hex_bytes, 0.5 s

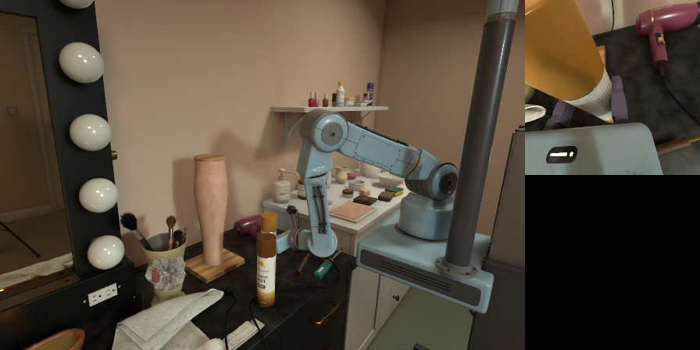R 38 438 918, -72 26 64, 66 0 75, 50. Base. Camera 555, 0 24 97, 100 -1 0

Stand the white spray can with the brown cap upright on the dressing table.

7EB807809800800800715800800800
